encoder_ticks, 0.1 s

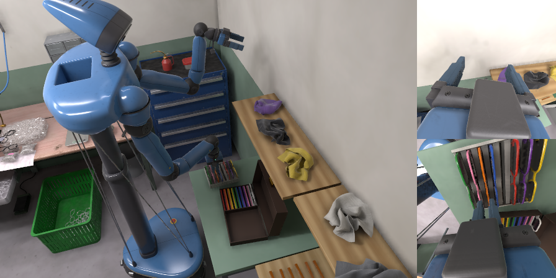R joints -34 7 82 0 -90 -55, 414 4 98, 0 -1 -100, 100 -2 0, 14. L joints 13 52 116 31 -102 -7, 676 234 743, 87 -32 -37, -35 -94 0, 94. Torso joints 801. Base. Camera 167 -1257 1463, 13 74 -66, 96 -26 -9
1666,2130,2986,2044,1027,1421,14,2192,2645,3365,2401,889,1973,94,801,0,0,2048

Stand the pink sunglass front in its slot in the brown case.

1626,2138,2958,2047,1048,1461,14,2192,2645,3365,2401,889,1974,94,801,0,0,2048
